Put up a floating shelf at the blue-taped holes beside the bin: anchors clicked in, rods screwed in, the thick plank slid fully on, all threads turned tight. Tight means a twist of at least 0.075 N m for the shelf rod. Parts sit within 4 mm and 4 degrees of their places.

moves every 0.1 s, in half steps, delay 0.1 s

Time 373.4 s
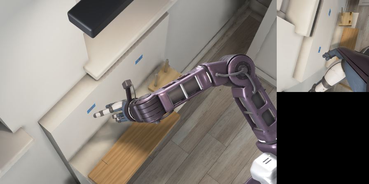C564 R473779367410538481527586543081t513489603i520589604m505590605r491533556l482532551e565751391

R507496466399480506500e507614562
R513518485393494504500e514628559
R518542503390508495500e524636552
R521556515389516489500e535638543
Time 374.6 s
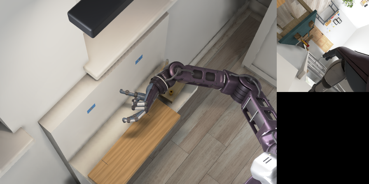C564 R491804390400500494506486401081t513489603i520589604m505590605r491533556l482532551e596820405

R575582594416536476500e603564471
R582584591420536477500e602550468
R587584585426536476500e601536467
R590580577432536478500
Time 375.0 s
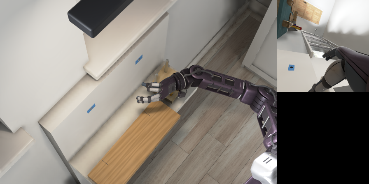C564 R507821409403519513478438425081t513489603i520589604m505590605r491533556l482532551e616830399

R590576570436534479500
R589570562442532481500
R586564555447530481500
R583558545453528483500
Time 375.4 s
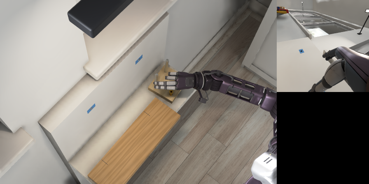C564 R524836422411539522455419462081t513489603i520589604m505590605r491533556l482532551e632831394

R578552539455526484500
R570546533461522486500
R562538527465520487500
R555532523471518489500
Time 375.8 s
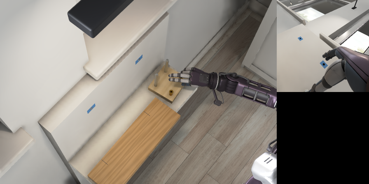C564 R539846429419554522444418493081t513489603i520589604m505590605r491533556l482532551e643828390

R549528518474516488500
R539522514479514492500
R532518511483512493500
R524512508486508495500
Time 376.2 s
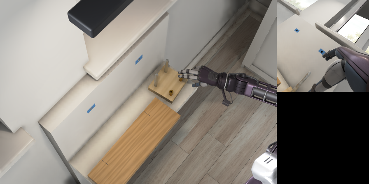C564 R548851433424562521439422511081t513489603i520589604m505590605r491533556l482532551e649825388

R516508505491506496500
R509506501
R503502500498502499500
hold
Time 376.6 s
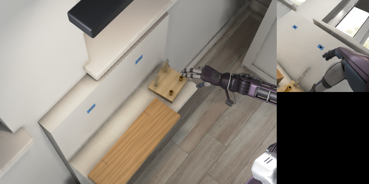C564 R551852433426564520438423517081t513489603i520589604m505590605r491533556l482532551e650823387

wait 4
R498498496
hold
hold
hold
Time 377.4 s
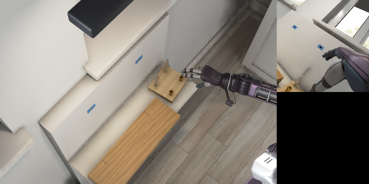C564 R550852433426564520438423517081t513489603i520589604m505590605r491533556l482532551e650823387

R491504499496504495500t500505501i500493501m500494500
R482510497494508488500t500512501i500485501m500488500
R471514496491514481500t500512501m500488500
R464518496489520475500t500512500i500489500m500488500
R458520497487524471500t500512500i500489500m500488500
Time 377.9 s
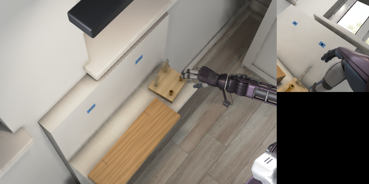C564 R547854433433571522433430525063t513501605i520575605m505578605r491533556l482532551e648823390

R457522498487524471500t500512500i500488500m500488500
R457524498487524471500t500513500i500488500m500488500
R458526497485524469500t500510500i500495500m500493500
R461528499483524468500t500503500i500496500m500495500
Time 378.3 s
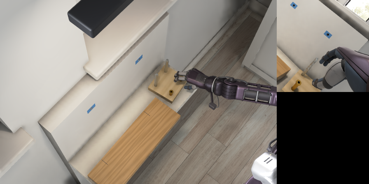C564 R539859433452585524426447542035t513515605i520561606m505563605r491533556l482532551e639823396

R463532500483522468500t500503500m500496500
R470536503482520470500t500504499i500496499m500497499r500501499l500501499
R475538504483516473500t501517496i499491498m500492497r500500498l500500498
R482532504486512478500t500505499i500497499m500497499r500500499l500500499
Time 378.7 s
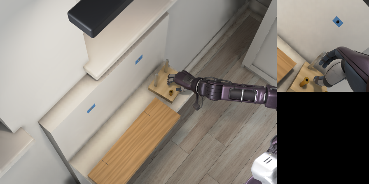C564 R533866433474595518425468558025t513520604i520558605m505559605r491534555l482533550e627826399

R489524502489508485500t500497501i500503501m500501501r500500501
Ri501505501r500500501l500500501
R500504500498502496500
hold
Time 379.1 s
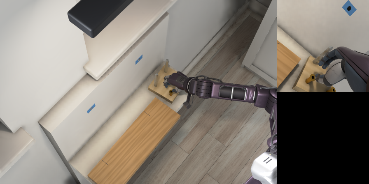C564 R532871434484598513425479563024t513521604i520558605m505558605r492534555l482532550e623828400

hold
hold
R500504497496500495500
R501512498491500489500
R501524498485500484500
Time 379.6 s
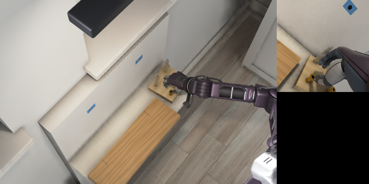C564 R532871434486598512425482563026t513520605i520558605m505558605r492533555l482533550e621827400

R501532496484500481500
R500534497486500482500
R500532497489500487500
R498520499493500493500
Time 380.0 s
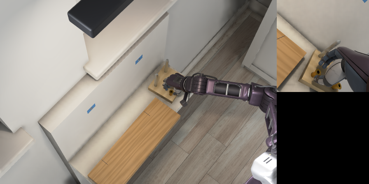C564 R532878433498600502424497564026t513520605i520558605m505558605r492533555l482533550e616828401

hold
hold
hold
Rt500506500i500490500m500490500
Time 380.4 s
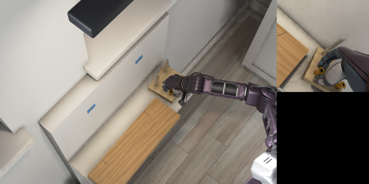C564 R532879433500600499424500564026t513520605i520558605m505558605r492533555l482533550e615828401

R501500498
Rt500506500i500495500m500495500
Rt500505500i500496500m500496500
Rt500505500m500498500
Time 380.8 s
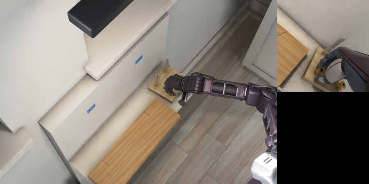C564 R533880433500600499424500564011t513527605i520550605m505550605r492533555l482533550e615828401

Rt500502499i499499499m500498499
Rt500507498i499496499m500496498r500500499l501500499
Rt501511496i499494498m499494497r500500497l501500498
Rt501511496
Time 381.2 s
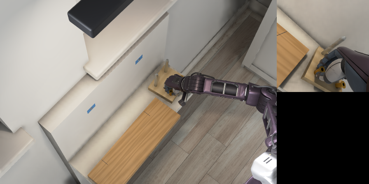C564 R533880433500600499424500564005t513530604i520548605m505548605r492533555l482533549e615828401

Rl501500498
Rt501509497m500495498r500500498l501500498
Ri498495498r500500498
Rr500500498l500500498
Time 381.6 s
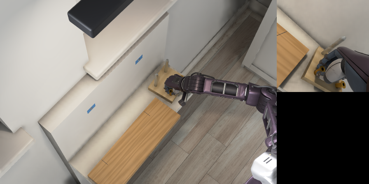C564 R533880433500600499424500564004t513531604i520547605m505547604r492533552l483533547e615828401

R500494497
R500478497r500500498l500500498
R500456497502500501500
R500428493507500507500
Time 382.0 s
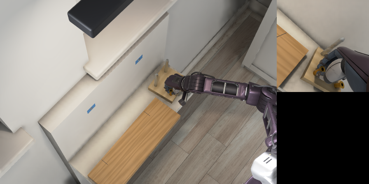C564 R533876433500600500424500564003t513531604i519547605m505546604r492533550l482533545e616827401

R502412487512500514500r500501498l500501499e535468510
R502408480519500521500e545470506
R503416475524500528500
R496428468527500532500
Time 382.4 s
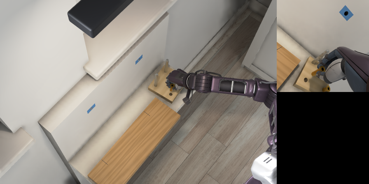C564 R533859431487598511425483564003t513531604i519547605m505546604r492534548l482534544e623822403

R484436464527500532500
R466448458527500532500
R449458451527500532500t500509497m500497499r500501499l500501499
R436470446527500532500
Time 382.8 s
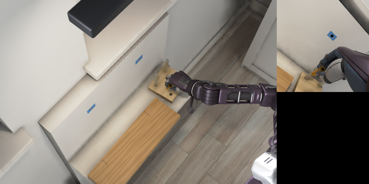C564 R527848424467590529431456558003t513531604i519547605m505546605r492534548l482534544e625827399

R428476443527500532500
R423480442527500532500
R423480442528500533500m500496498r499501500l500501500e438570453
R422480441528500533500
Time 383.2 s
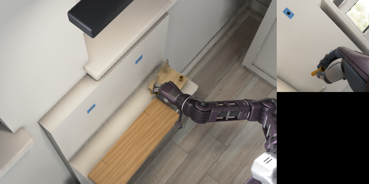C564 R512843413449574543443433548004t512531604i519547605m505547605r492535547l482535543e614841391

R422478441528498533500
R423480442527500532500
R423480442527500532500e431546432
R422480444528500533500e427536434
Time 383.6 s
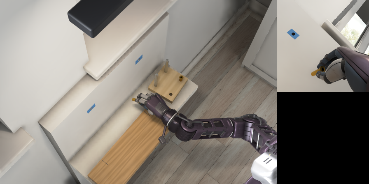C564 R496839403435553554460415535003t512531604i519547605m505547605r491536547l482536543e600852379

R421480445528500533500e426526439
R422482444529500531500e422516444
R422480444529500531500e420502457
R428484453528502530500e421488472
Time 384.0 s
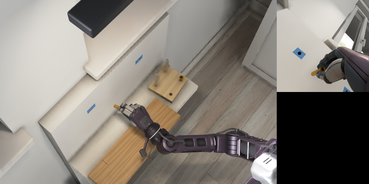C564 R481835393427528562479404518003t512531604i519547605m505547605r491536547l481536543e585855368

R434486462527504532500
R443492473527504532500
R453496483524504528500
R467498491519504521500
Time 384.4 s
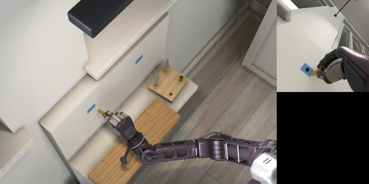C564 R469832387426501567499400501003t512531604i519547605m505547605r491536547l481536543e569850365

R479498495514504515500t499508497
R490500497
hold
hold
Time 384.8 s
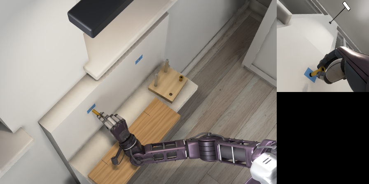C564 R466832387427492568506400495004t511531603i519547605m505547605r491536547l481536543e563847364

hold
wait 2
R501498498502500501500t501508498
hold
hold
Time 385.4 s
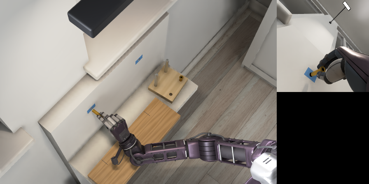C564 R466832387427492568506400495004t511530604i519547605m505547605r491536547l481536543e563847364

R501500498
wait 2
R498498499500502500500
R494498501500504500500
R492498504500504500500
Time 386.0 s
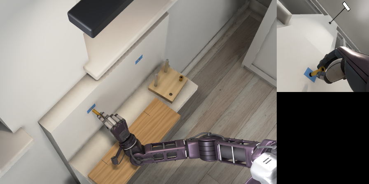C564 R466832387428492569506400495004t511530604i519547605m505547605r491536547l481536543e563846363

R492498504t502509497m500495498
R491500506
R491498506
R491498506e486486505
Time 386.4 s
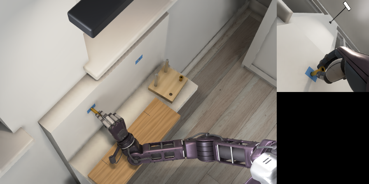C564 R465832388429492570506400495004t512530604i519547605m505547605r491536547l481536543e560845363

R492498504e487486508
R491500506e487486508
R491500506e486488505
R491500506e486486505
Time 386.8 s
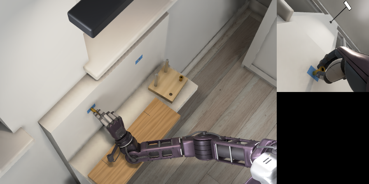C564 R463832390429492570506400495003t512530604i519547605m505546605r491536547l481536543e558842364

R492498504e488486503
R492498504e488486503
R491498506e486486502
R494498505e489490502
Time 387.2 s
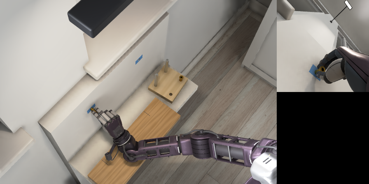C564 R461832391429492569506400495003t512530604i519547605m505546605r491536547l482536543e555839365

Re493496503
hold
hold
hold
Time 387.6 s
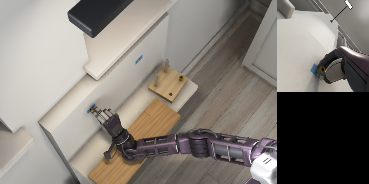C564 R460832392429492570506400495003t512530604i519547605m505546605r491536547l481536543e555839365

Rt500504499i500498499m500498499
Rt500499500i500499500m500499500
Rt500498500i500502500m500502500
Rt500496500i500504500m500504500
Rt500493500i500508500m500510500r500500501l500500501
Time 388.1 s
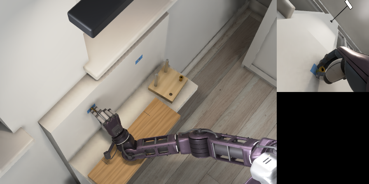C564 R460832392429492570506400495007t512528604i520548605m505548605r491536547l481536543e555839365

Rt500493500i500508500m500509500r500499504l501497503
Rt500496500m500506500r500499503l500499503
Rr500499505l501498504
R504500495498498499500r500499504l500499503
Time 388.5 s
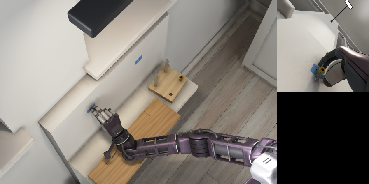C564 R460832392429492570506400495022t512522604i520556605m505557605r491535551l482534546e555839365

R511498491495494494500r500499504l501499503
R519498487494492491500r500500502
R522496486494490491500
R517496487495492494500r500500501l500500501
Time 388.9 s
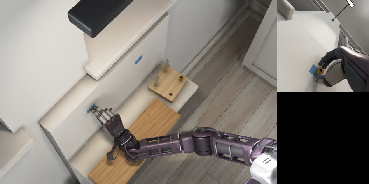C564 R463832390426497567502400498022t512522604i520557605m505557605r491534555l482533549e562842369

hold
hold
hold
hold
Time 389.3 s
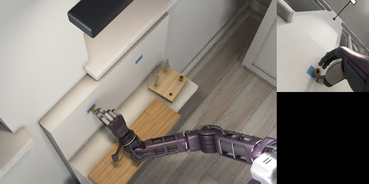C564 R464832389424500565500400500022t512522604i520557605m505557605r491534555l482533550e564843370

R501498498t500504500i500497500m500495500
hold
Ri500497500m500495500
Rt500503500i500497500m500495500
Rt500503500i500497500m500495500
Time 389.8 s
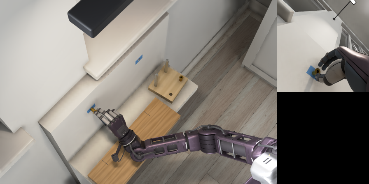C564 R464832389424500565500400500015t512526604i520554605m505552605r491534555l482533550e564843370

Rt500503500i500497500m500496500
Rt500503500i500497500
Rt500503500i500497500
Rt500503500i500496500m500499500
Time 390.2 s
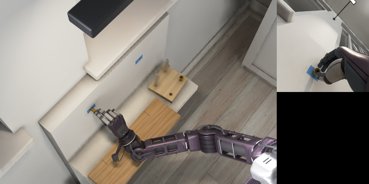C564 R464832389424500565500400500007t512529604i520550605m505547605r491534555l482533550e564843370

R500500497500498500500i500499500m500498499
Rt501506498i500498499m500496498r500500498l500500498
R501498498t500501500i501500500m500499500r501500500l501500500
R500498500t501504499i500498500m500498500r500500499l501500499
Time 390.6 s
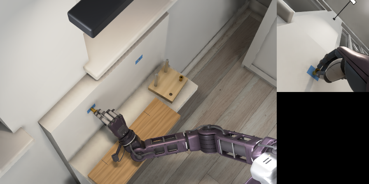C564 R464832389423500564500400500000t513533603i520547604m505545604r491534555l482533549e564843370

R494498505t501507498i499496499m500497499r500500498l501501498
R485498511t500497501i500501501m500502501r500500501l500500501
R481498513t499497502i500501501m500503501
R482500511l500500502
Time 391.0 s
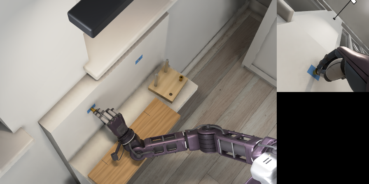C564 R462832391423500564500400500000t513535603i520546605m505545605r492534554l482533549e561841370

R486500509
R487498508
R486500509
R482500514t500500499
